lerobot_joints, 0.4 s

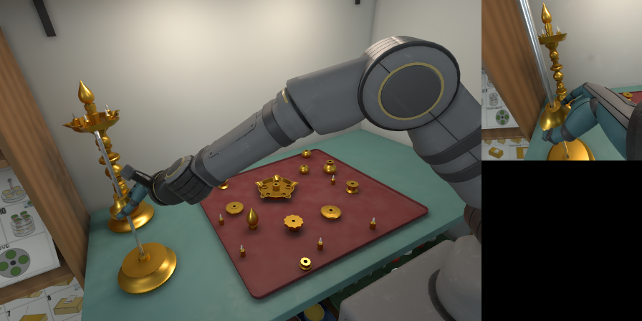R joints -51 36 0 88 78 -20 0, 498 476 1060, 25 78 -58, 95 -31 0, 35, tips 13 5 105, 12 68 105, 5 37 53. Torso joints 588. Base. Camera -24 417 1378, 82 -33 -47, -42 -90 -10
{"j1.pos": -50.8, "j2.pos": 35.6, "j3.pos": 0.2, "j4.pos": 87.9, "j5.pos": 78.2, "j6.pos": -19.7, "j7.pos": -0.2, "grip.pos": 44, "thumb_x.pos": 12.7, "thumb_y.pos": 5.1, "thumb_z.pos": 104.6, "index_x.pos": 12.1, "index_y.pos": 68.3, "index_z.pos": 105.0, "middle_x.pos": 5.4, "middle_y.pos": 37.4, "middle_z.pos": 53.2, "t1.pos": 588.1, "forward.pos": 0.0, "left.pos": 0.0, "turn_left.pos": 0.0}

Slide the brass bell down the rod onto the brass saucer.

{"j1.pos": -47.7, "j2.pos": 49.6, "j3.pos": 4.4, "j4.pos": 87.6, "j5.pos": 48.8, "j6.pos": -27.6, "j7.pos": 28.9, "grip.pos": 25, "thumb_x.pos": 14.9, "thumb_y.pos": 23.2, "thumb_z.pos": 103.6, "index_x.pos": 14.1, "index_y.pos": 51.1, "index_z.pos": 102.4, "middle_x.pos": 5.5, "middle_y.pos": 37.5, "middle_z.pos": 53.2, "t1.pos": 588.2, "forward.pos": 0.2, "left.pos": 0.0, "turn_left.pos": 0.0}
